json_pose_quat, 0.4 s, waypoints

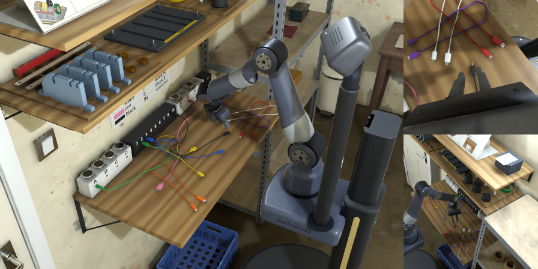R 454 -126 982, -15 -44 -89, -95 32 0, 30. Base. Camera -216 1256 2085, 39 -69 -60, -88 -48 -1
{"arm": {"position": [0.454, -0.126, 0.982], "rotation": [0.192, 0.564, -0.791, 0.140], "gripper": 0.030}, "base": [0.000, 0.000, 0.000]}

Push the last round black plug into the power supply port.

{"arm": {"position": [0.452, -0.129, 0.963], "rotation": [0.199, 0.540, -0.806, 0.136]}}
